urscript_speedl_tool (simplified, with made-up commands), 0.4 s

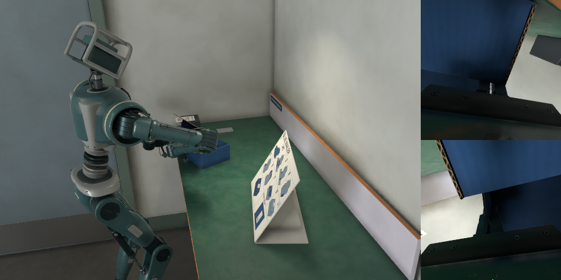R -45 807 1743, 83 6 56, -56 -1 83, 2. L -187 848 1923, 85 5 52, -53 -1 85, 5. Base. Camera 944, -2 42 91, 100 6 0

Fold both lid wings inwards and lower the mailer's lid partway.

right: speedl(in_tool([-0.001, 0.002, 0.000, -0.01, -0.01, 0.00]), a=5)
right: rq_move(217)
left: speedl(in_tool([0.000, 0.000, 0.000, 0.00, 0.00, 0.00]), a=5)
left: rq_move(255)
set_base([0.000, 0.000, 0.000])
